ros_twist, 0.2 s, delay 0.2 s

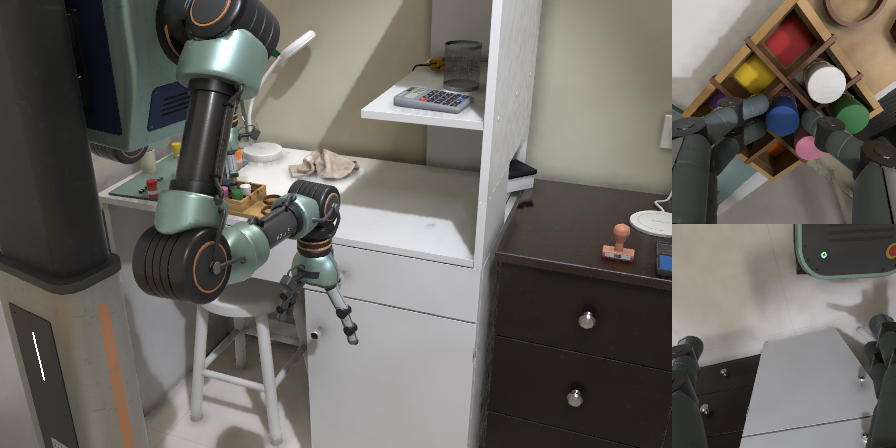R 204 -260 762, 0 0 -100, 0 100 0, 126, tips 0 -75 146, 12 74 147, -12 74 147. L 542 247 809, 0 0 -100, -59 -81 0, 26, tips 0 22 146, 12 -20 146, -12 -22 147. Base. Camera -643 -900 1462, 74 52 -43, 57 -82 -2

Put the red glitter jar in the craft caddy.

right_twist: {linear: {x: 0.000, y: 0.000, z: 0.000}, angular: {x: 0.00, y: 0.00, z: 0.00}}
right_gripper: {position: 0.126}
right_thumb: {thumb_x: 0.000, thumb_y: 0.000, thumb_z: 0.000}
right_index: {index_x: 0.000, index_y: 0.000, index_z: 0.000}
right_middle: {middle_x: 0.000, middle_y: 0.000, middle_z: 0.000}
left_twist: {linear: {x: -0.004, y: 0.009, z: 0.047}, angular: {x: 0.00, y: 0.00, z: 0.00}}
left_gripper: {position: 0.030}
left_thumb: {thumb_x: 0.000, thumb_y: 0.011, thumb_z: 0.000}
left_index: {index_x: 0.000, index_y: -0.007, index_z: 0.000}
left_middle: {middle_x: 0.000, middle_y: -0.007, middle_z: 0.000}
cmd_vel: {linear: {x: 0.000, y: 0.000}, angular: {z: 0.00}}
